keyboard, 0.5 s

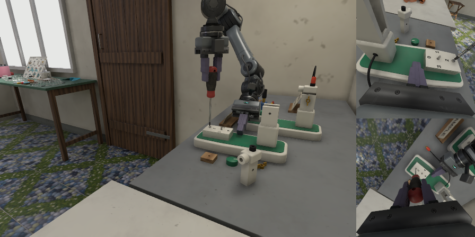R 105 91 686, 0 100 0, 93 0 36, 32. L 211 275 672, -39 56 -73, -88 1 47, 0. Base. Camera 1127, -1 32 95, 100 2 0

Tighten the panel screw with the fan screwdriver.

R> f7 w1 e18 x9
